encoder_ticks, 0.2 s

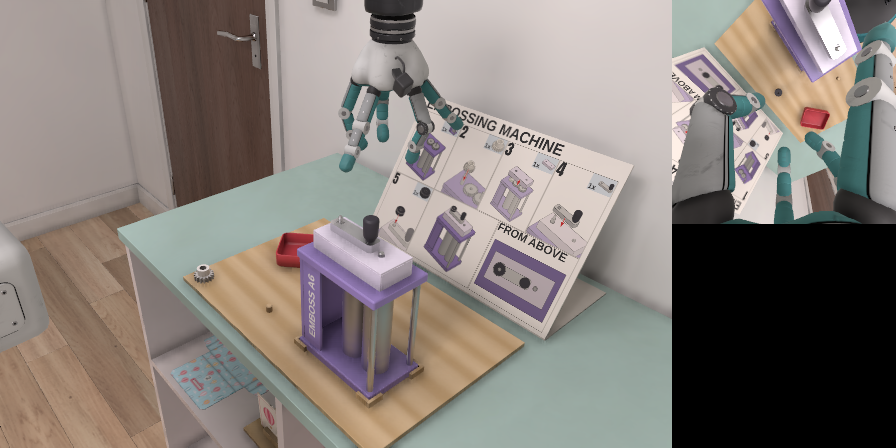R joints -1 43 81 0 55 -85, 689 15 305, 1 0 -100, 7 100 0, 65, tips 0 -48 147, 110 -36 131, 21 29 147, -21 30 147, -111 -36 131. Torso joints 858. Base. Camera 74 -512 653, 60 61 -52, 72 -69 1
2032,2539,2974,2045,2672,1084,65,0,-48,147,110,-36,131,21,29,147,-21,30,147,-111,-36,131,858,0,0,2048

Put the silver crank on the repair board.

2042,2492,3021,2049,2677,1290,52,0,-37,147,113,-37,129,18,25,147,-19,26,147,-112,-36,130,858,0,0,2048
